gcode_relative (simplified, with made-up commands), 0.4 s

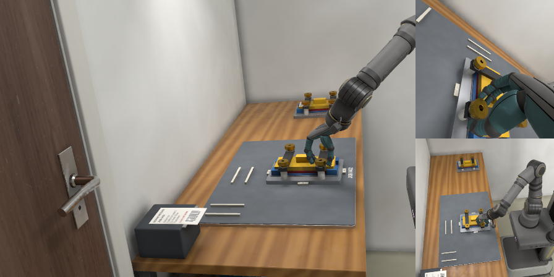R 397 46 833, -1 0 -100, 86 -51 -1, 35, tips 12 15 104, 20 63 105, 5 62 105. Base. Camera 285 1287 1338, 30 -90 -31, -95 -27 -14

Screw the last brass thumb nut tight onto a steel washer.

G91 G1 X0.4 Y-0.3 Z0.6 A0.2 B-0.1 C43.3 S34.6
M100 (middle) 0.0 0.8 1.0
